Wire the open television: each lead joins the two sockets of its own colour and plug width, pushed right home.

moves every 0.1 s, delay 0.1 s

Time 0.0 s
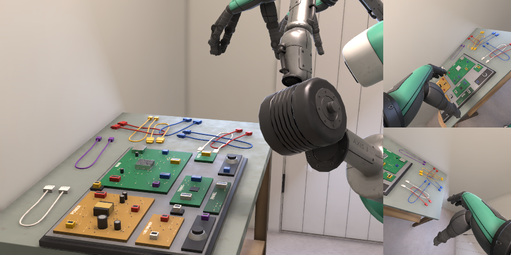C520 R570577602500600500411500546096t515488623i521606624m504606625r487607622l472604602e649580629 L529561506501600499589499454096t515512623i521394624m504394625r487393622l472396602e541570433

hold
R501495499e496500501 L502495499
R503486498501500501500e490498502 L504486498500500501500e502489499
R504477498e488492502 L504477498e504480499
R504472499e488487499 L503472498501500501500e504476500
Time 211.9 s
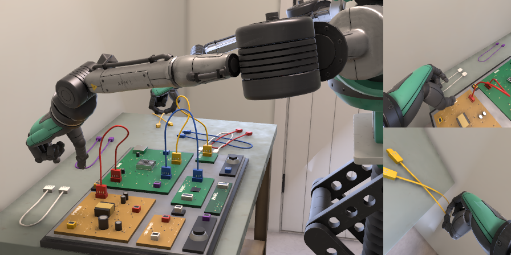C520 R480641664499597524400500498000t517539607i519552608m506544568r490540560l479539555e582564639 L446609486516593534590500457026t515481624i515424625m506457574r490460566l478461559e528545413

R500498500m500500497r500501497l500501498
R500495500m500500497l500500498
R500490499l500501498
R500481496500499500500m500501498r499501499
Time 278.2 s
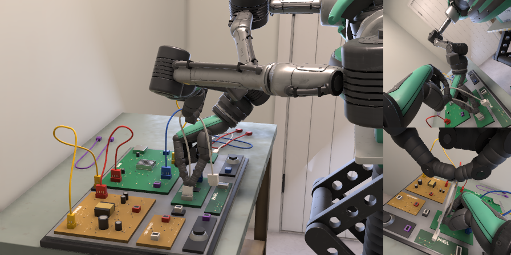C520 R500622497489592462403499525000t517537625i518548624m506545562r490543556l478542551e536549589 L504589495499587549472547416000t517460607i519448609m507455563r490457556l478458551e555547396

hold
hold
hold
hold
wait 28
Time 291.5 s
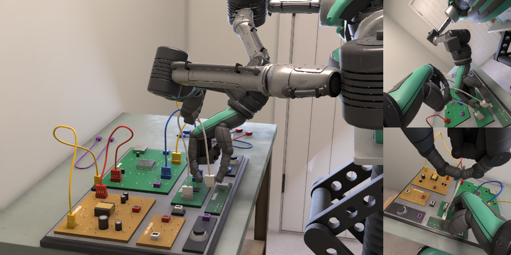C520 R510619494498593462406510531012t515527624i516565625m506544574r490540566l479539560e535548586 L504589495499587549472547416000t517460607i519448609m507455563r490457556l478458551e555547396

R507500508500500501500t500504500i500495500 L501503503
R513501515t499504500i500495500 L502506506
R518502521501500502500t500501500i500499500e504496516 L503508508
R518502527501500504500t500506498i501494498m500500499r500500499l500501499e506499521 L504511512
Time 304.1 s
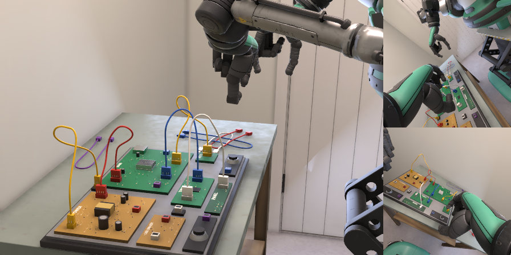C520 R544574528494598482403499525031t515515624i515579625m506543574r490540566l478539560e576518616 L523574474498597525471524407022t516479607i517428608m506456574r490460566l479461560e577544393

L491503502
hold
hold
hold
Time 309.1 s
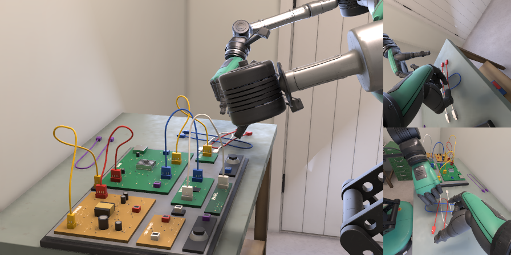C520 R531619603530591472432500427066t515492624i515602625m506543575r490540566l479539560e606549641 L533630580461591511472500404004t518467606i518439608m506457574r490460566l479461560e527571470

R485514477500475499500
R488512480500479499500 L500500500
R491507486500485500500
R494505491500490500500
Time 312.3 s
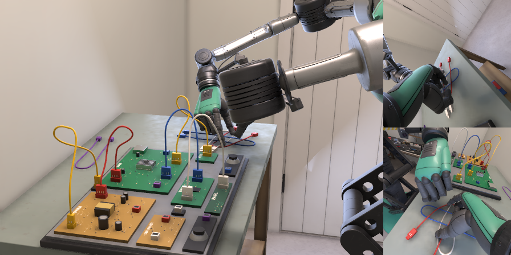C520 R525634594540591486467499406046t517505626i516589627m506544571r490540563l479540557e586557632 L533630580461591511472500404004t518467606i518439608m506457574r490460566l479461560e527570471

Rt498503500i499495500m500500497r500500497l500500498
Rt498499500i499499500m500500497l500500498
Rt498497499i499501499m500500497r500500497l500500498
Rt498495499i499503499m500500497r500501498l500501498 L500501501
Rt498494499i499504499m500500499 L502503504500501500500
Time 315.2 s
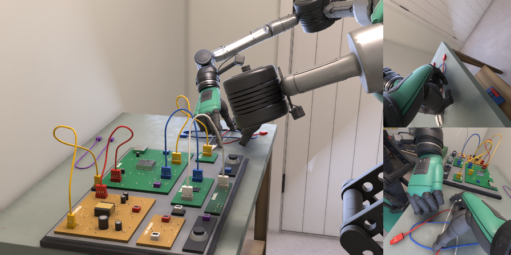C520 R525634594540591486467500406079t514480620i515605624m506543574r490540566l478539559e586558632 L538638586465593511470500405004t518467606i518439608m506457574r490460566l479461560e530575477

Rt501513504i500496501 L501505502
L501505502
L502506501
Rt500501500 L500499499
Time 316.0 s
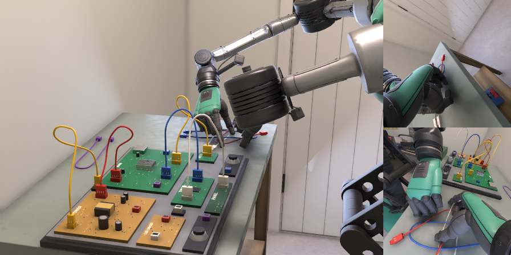C520 R525634594540591486467500406061t515495624i515599625m506543574r490540566l478539559e586558632 L538639586466593511469500405004t518467606i518439608m506457574r490460566l479461560e530575478

hold
R500499500t500505500i500495500 L500499500
R500498500 L500497499
R500495500 L501494499
R500493500t499504500i500496500 L502490500
R500490500t499504500i500496500 L502487500
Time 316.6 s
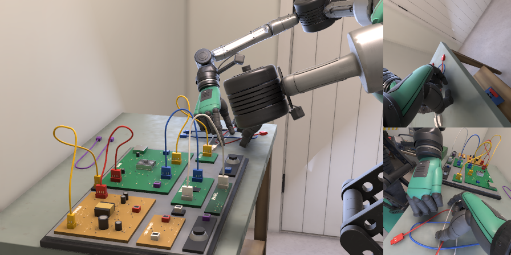C520 R525633594540591486467500406053t515500625i515594625m506543574r490540566l478539559e586557632 L538638586466593511469500405004t518467606i518439608m506457574r490460566l479461560e529574477

R499489500t500504500i500496500 L502485500
R499489499t500504500i500496500 L503485500
R498491498500501500500t500504500i500496500 L504487501
R497493498t500504500i500496500 L504490502
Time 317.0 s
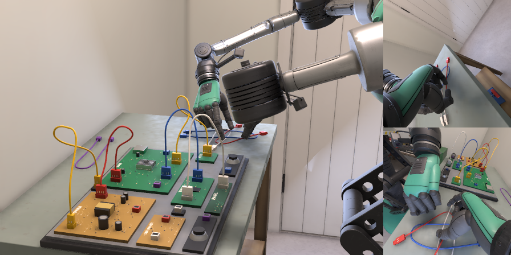C520 R525629594540591486467500406046t515505625i515588626m506543574r490540566l478539559e587555633 L539632586466593511469500405004t518467606i518439608m506457574r490460566l479461560e528572477

R497496498500502500500t500504500i500496500 L505493504
R497498497500502500500t500504500i500496500 L505496505
R497499496500502500500t500504500i500495500 L504498505
R496499496500502500500i500495500 L504498505
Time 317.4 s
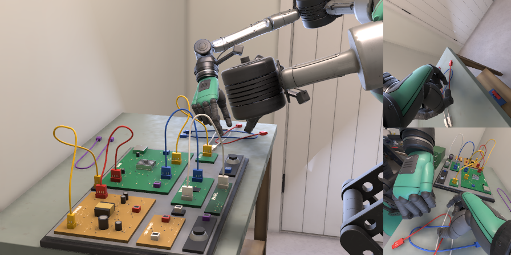C520 R523627593539591485465500406039t515509625i515583626m506543574r490540566l478539559e587555633 L541629588466593511469500405004t518467606i518439608m506457574r490460566l479461560e529571479

R496499496500502500500t500503500i500495500 L505498505
R496499496500503500500t500503500i500495500 L505498505
R496499496t500503500i500495500 L504498506
R496499496500502500500t500504500i500495500 L504498507500500499500
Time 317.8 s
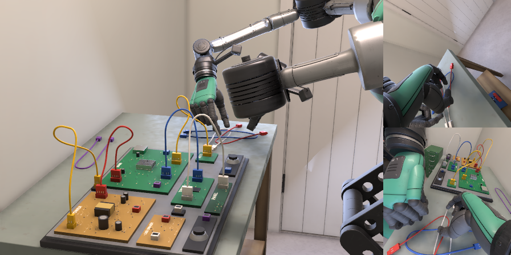C520 R522627591539591484461500408032t515513624i515577626m506543574r490540566l478539559e586555632 L543628590466593511469500405004t518467606i518439608m506457574r490460566l479461560e529571482

R496499496500502500500t500504500i500494500 L504499508500500498500
R497499496500502500500t500504500i500494500 L503500509500500498500
R498500497500502500500t500504500i500494500 L502500510499500497500
R499500498t500505500i500494500 L503500511499500497500
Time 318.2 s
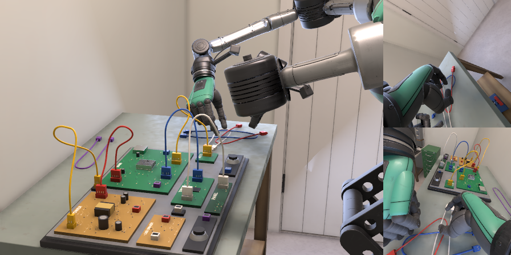C520 R520627590539591483459500409024t515517625i515571626m506543574r490540566l478539559e586555632 L544628594468594510469500405004t518467606i518439608m506457574r490460566l479461560e531572486

R500501499500501500500t500505500i500494500 L502500511499500497500
Rt500505500i500494500 L502500512500500497500
R501501499t500505500i500494500 L502500512500500497500
R502501499t500505500i500494500 L502500511499500497500e506505510
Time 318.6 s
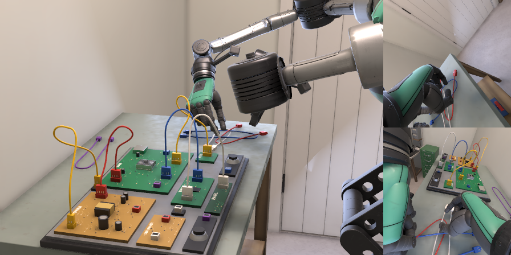C520 R520627589539591482458500409016t515523625i515564626m506543574r490540566l478539559e586556632 L545628599473596509469500405004t518467606i518439608m506457574r490460566l479461560e533572490

Rt500505500i501494500 L501500511499500497500e508507510
R501501500t500505500i501494500 L501501510e507506509
R501501499t500506500i501494500 L500502510500500499500
R502502499t500506500i501494500 L498503509
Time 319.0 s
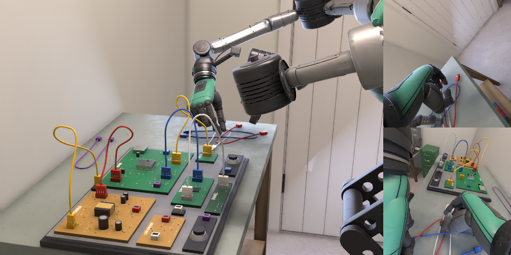C520 R521628589539591482458500409006t515529625i516557626m506543574r490540566l478539559e586556632 L546629603476597508469500405004t518467606i518439608m506457574r490460566l479461560e536574495

R502501500t500506500i501495500 L497502508500500499500
Rt500506500i500496499 L497503507
R501501499t500506500 L498502507
Rt500506500 L499502505
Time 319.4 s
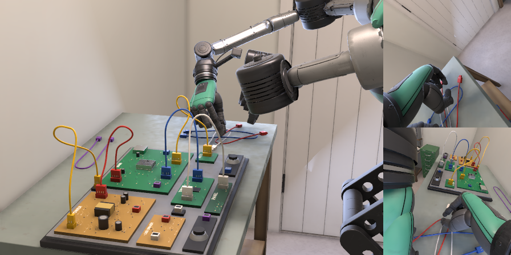C520 R521628589539591482458500409000t515536625i517549625m506543574r490540566l478539559e587556632 L545630607478597508469500405004t518467606i518439608m506457574r490460566l479461560e537574498

R501500499t500506499 L499501503
Rt500503499i500500501
Rt500503499i500499500
Rt501506498i501495498m500500498r500500499l501500499 L500500500
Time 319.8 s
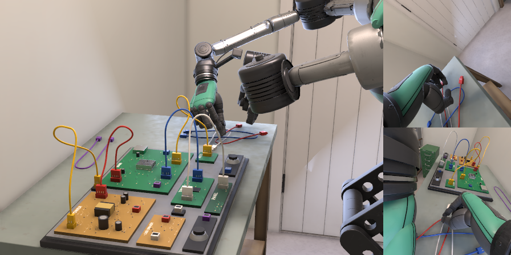C520 R521629589539591482458500409000t515538625i517551625m506543574r490540566l478539559e587556632 L544631608477597508469501405004t518467606i518439608m506457574r490460566l479461560e538574499

Rm500500497r500500497l501501498
Rm500500497l501500497
R500501500m500500497r500500497
R498505500m500500497r500501498l500500498e497499498
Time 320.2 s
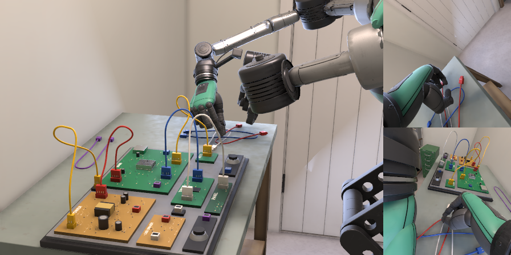C520 R521629589539591482458500409000t515539624i517550625m506543571r490540563l479539557e587556632 L544631608477597508469501405004t518467606i518439608m506457574r490460566l479461560e538574499

R497507500r500501498
R497507500t500504499i500496499l500501499
R498505500
R499503500i501496499
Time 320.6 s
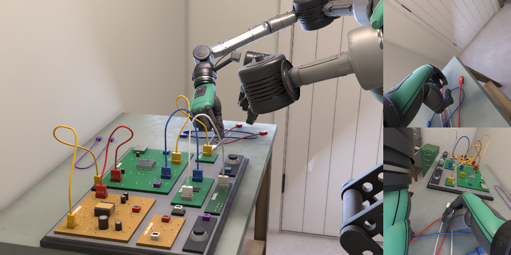C520 R520632589539590482458500409000t515539624i517551625m506543569r490541561l479540555e585557631 L544631608477597508469501405004t518467606i518439608m506457574r490460566l479461560e538575499

Rt501504498
hold
R501499500
hold
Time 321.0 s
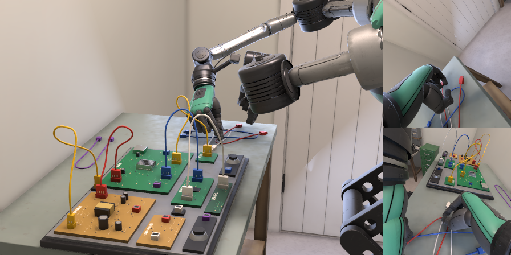C520 R520632589539591482458500409000t515539624i517550625m506543569r490541561l479540555e585557631 L544631608477597508469501405004t518467606i518439608m506457574r490460566l479461560e538575499

Rt500504499
R500501500
R500503500i500497499
R500504500
R500504500
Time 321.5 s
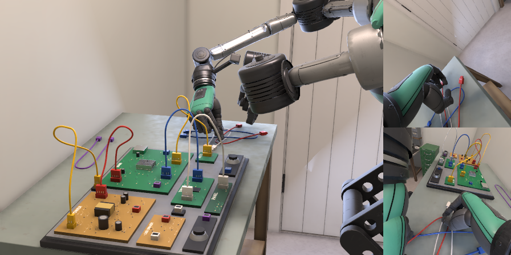C520 R520633589539591482458500409000t515539624i517550625m506543569r490541561l479540555e585558631 L544631608477597508469501405004t518467606i518439608m506457574r490460566l479461560e538575499

R500504499i501494498
R500505500t501509497i502488495
R500500500t502516494i503483492m500501498r500501498l500501499
R501499501t502518493i503482491m500500497r500501497l500501498
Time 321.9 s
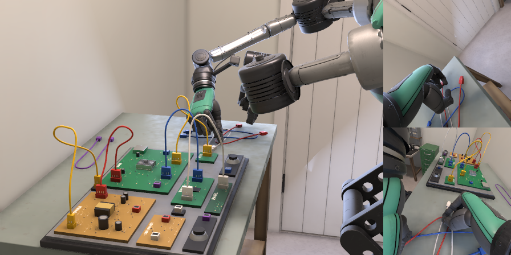C520 R520634588538590482458500409000t515538624i517548625m506543569r490541561l479540555e584558630 L544631608477597508469501405004t518467606i518439608m506457574r490460566l479461560e538575499

Rm500500497
Ri503483492m500500497r500501497l500501498
Rl500501498
Rm500501498
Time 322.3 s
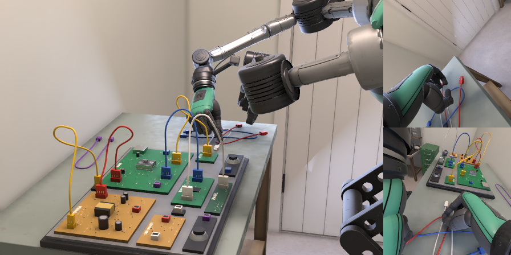C520 R520633589539591482458500409000t513539624i518547624m506544565r490542557l478541553e584558631 L544631608477597508469501405004t518467606i518439608m506457574r490460566l479461560e538575499

Rt504518494
Rm500501499r499501499
L500501500
L500505500
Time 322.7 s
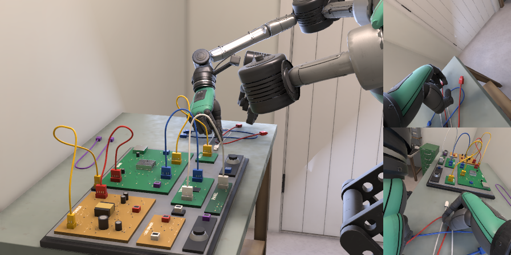C520 R520633589539591482458500409000t513539624i517547624m506545563r490543556l478542551e585558631 L544631608477597508469501405004t518467606i518439608m506457574r490460566l479461560e538575499

L500509501
L500514501
L500516501
L500515500500500501500
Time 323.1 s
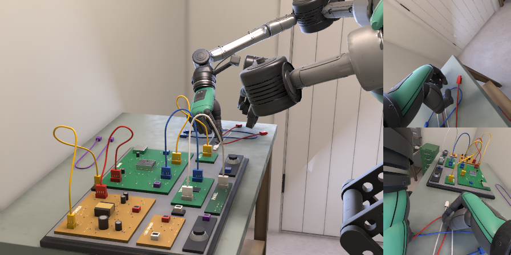C520 R520633589539591482458500409000t513539624i517547624m506545563r489543556l478542551e585558631 L544635609478597508469501405004t518467606i518439608m506457574r490460566l479461560e539577499

L500512500
L500508500
L500505500
R500500500
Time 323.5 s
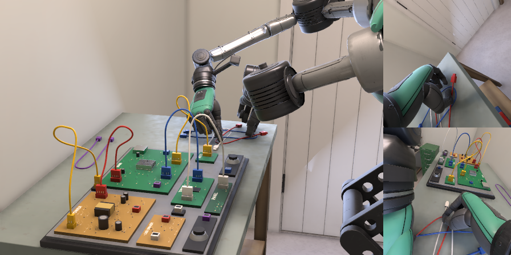C520 R520633589538591482458500409000t512539624i517547624m506545563r489543556l478542551e584558631 L544640609477597508469500405004t518467606i518439607m506457574r490460566l479461560e540578500

Li500500501
hold
hold
Lt500497500i500502501
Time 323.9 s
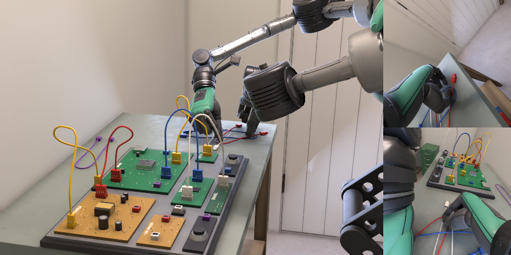C520 R520633589539591482458500409000t512539624i517547624m506545563r489543556l478542551e584558631 L544640609477597508469501405004t518467606i518440607m506457574r490460566l479461560e540578500

Rt504516494i503484493 Lt500495500i500504501
Ri503485493
Rt504515495 Li500504501
Rt504515495i503486494l500500499 Li500504501
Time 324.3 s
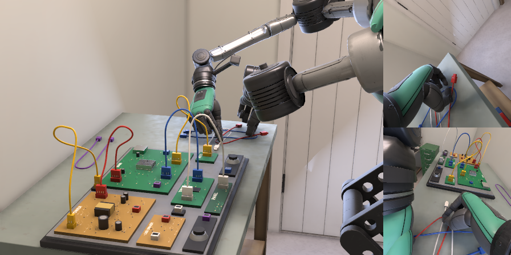C520 R520633589538591482458500409000t513539624i517547624m506545563r489543556l478542551e585558631 L544639609477597508469501405000t518463606i518443607m506457574r490460566l479461560e541578500

Lt500499500i501504501
Rt504514495 Lt500498500i501504500
Ri503487494 L499503498t500497500i501504500
Lt500496500i500504500
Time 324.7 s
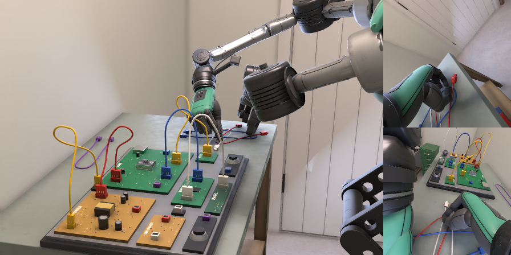C520 R520633589538591482458500409000t513538624i517547624m506545563r489543556l478542551e585558631 L544639609477597508469501405000t518461606i519447607m506457574r490460566l479461560e540578500

R500501500l501500500 Lt500496500i500504500
Lt500496500
Lt500499499i500501500
R500502500 Lt501496497i501504498m500500498r500500499l500500499
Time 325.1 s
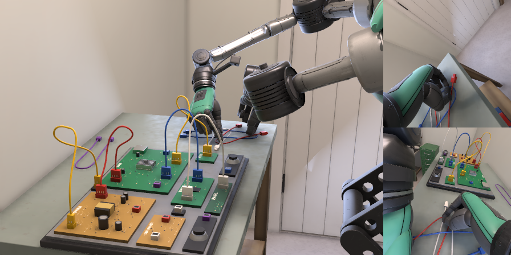C520 R520633589538591482458500409000t513539624i517547624m506545563r489543556l478542551e584558631 L545639609477597508469501405000t517460607i519447608m506457574r490460566l479461560e540578500

Lt501493495i501507496m500500497r500500497l501500497
L499503499t501492495m500500497
L499502499m500500497r500500497
L498501500m500500497r500500497l501500497
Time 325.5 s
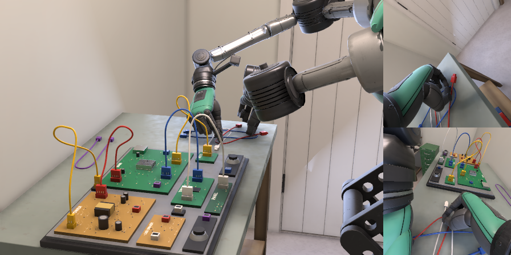C520 R520633589538591482458500409000t513539624i517547624m506545563r489543556l478542551e584558631 L544639609477597508469501405000t517460607i519447607m506456571r490460563l479461557e540578500

L497499501m500500497
L496497503m500500497r500500497
L495497506m500500497r500500497l500500498
L493497508t501494497i501505498m500500497l500500498
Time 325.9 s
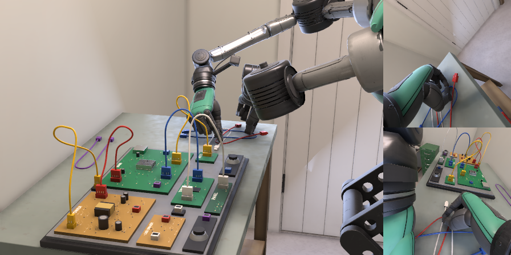C520 R520633589539591482458500409000t513538624i517547624m506545563r489543556l478542551e584558631 L543639610477597508469500405000t517460607i519448608m506456567r491460560l479461554e541578501

L492498509t501496498i501503499m500500497r500499498l500499498
L492498509m500499498
L493498507m500499500r499498500l500498500
L496499505i500503498
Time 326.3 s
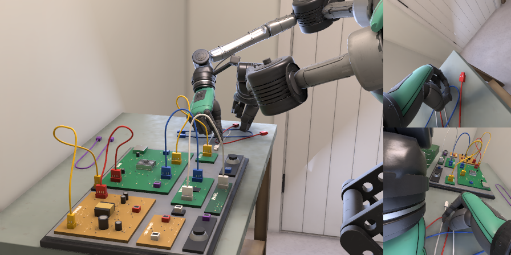C520 R520633589539591482458500409000t513539624i517547624m506545563r489543556l478542551e584558631 L540638614477597508469500405000t518460607i520448608m506456565r490459558l479460552e543577505

L498500502m500500501
L499500501
hold
hold
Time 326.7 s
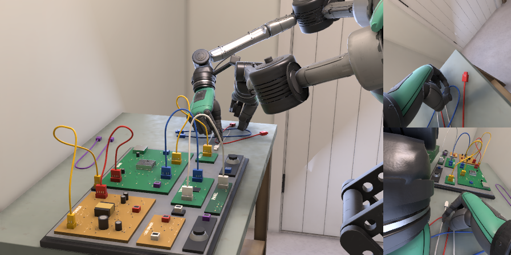C520 R520633589539591482458500409000t513538624i517547624m506545563r489543556l478542551e584558631 L539638614477597508470500405000t517460607i519448608m507456565r490459558l479459553e544577506

hold
hold
hold
L502498498l500501501
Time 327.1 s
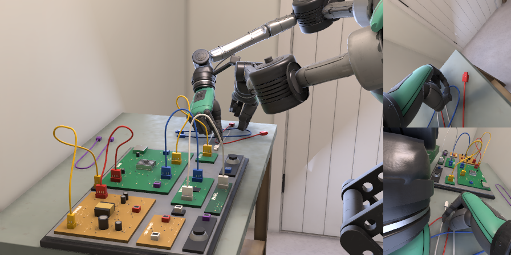C520 R520633589539591482458500409000t513538624i517547624m506545563r489543556l478542551e584558631 L539638614477597508469500405000t517460607i519448608m507456565r490459558l479459553e544577506

L504497496
L508494493
L511492491
L513489489e490495489
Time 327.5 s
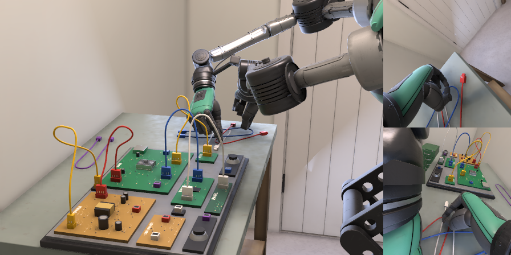C520 R520633589539591482458500409000t513538624i517547624m506545563r489543556l478542551e584558631 L542636612477597508469500405000t517460607i519448608m507456565r490458558l478460554e541576502

L513488488
L514485487t501495497i501504498
L515483486t501496497i501503498l501500499
L515481486t501495497i501504498
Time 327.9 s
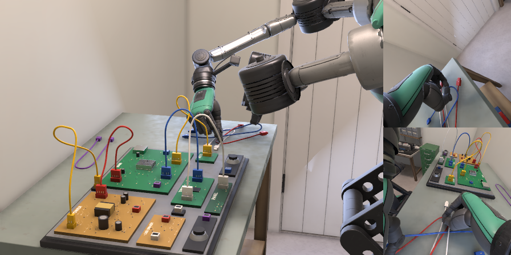C520 R520633589539591482458500409000t513539624i517547624m506545563r489543556l478542551e584558631 L548629606476597508469500405000t517460607i519448608m507456565r490458558l478460553e537574497

L514479487l501499499
L511477487t501494496i501505497m500500499r500499499l500499499
L508477488t501493496i501506497m500500498r500499498l500499499
L505477489t501494496i501505497
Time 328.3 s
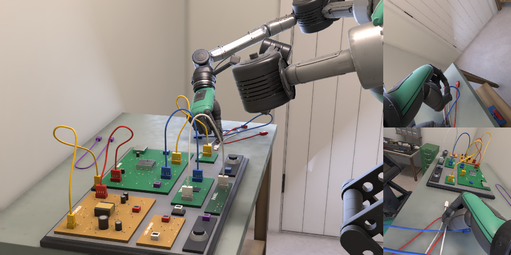C520 R520633589539591482458500409000t513538624i517547624m506545563r489543556l478542551e584558631 L553620600476597508469500405000t518460607i520448608m507456565r490458557l478459552e533572493

L502476491t500494497i500504498l500500499
L501475491t500496497i500503498
L501476491m500500501r500500501l501500501e493487494
L501476491i500503498m500500502
